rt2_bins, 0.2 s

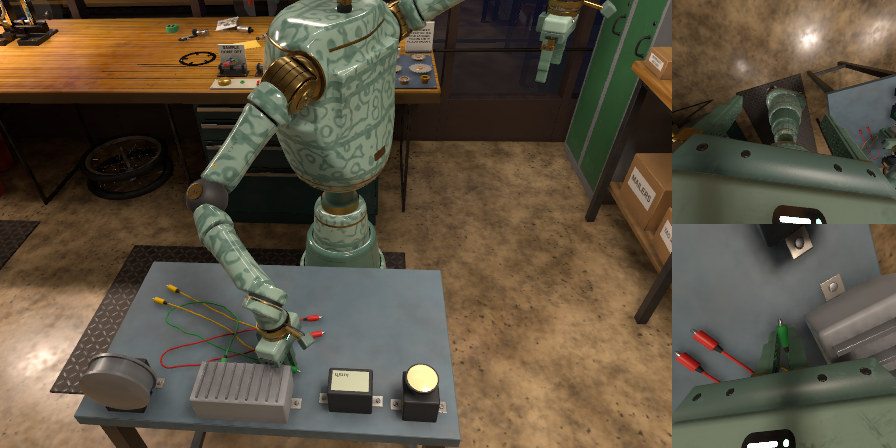R 271 -602 14, 15 2 -99, 22 -97 2, 12. L 511 133 477, 0 0 -100, 0 -100 0, 110. Base. Camera 723 -1021 937, -45 61 -65, 83 56 -4

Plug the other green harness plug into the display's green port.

0 130 131 141 130 129 112 254 128 128 128 128 128 128 0 128 128 128
